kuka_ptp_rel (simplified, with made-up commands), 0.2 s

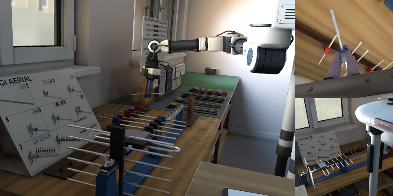R joints 74 97 -97 87 -80 78 146, 747 -274 136, 7 7 -100, -72 70 0, 13. Torso joints 600. Base. Camera 282 1065 410, 32 -92 -21, -94 -34 6

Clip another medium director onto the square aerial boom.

PTP_REL {A1 1.90, A2 0.93, A3 2.00, A4 9.14, A5 1.15, A6 1.53, A7 -11.49}
GRIP(0.0)
